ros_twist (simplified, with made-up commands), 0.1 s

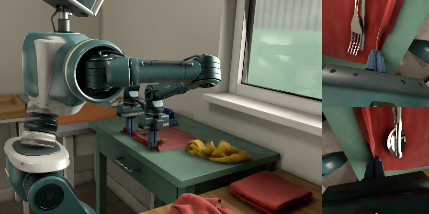R 340 -72 834, 0 1 -100, 100 1 0, 3. L 347 118 833, 0 0 -100, -100 -1 0, 2. Base. Camera -340 -1106 1291, 55 80 -24, 83 -56 4

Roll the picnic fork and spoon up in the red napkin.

right_twist: {linear: {x: 0.012, y: 0.003, z: 0.003}, angular: {x: 0.00, y: 0.00, z: 0.00}}
right_gripper: {position: 0.005}
left_twist: {linear: {x: 0.009, y: 0.002, z: 0.000}, angular: {x: 0.00, y: 0.00, z: 0.00}}
left_gripper: {position: 0.005}
cmd_vel: {linear: {x: 0.000, y: 0.000}, angular: {z: 0.00}}
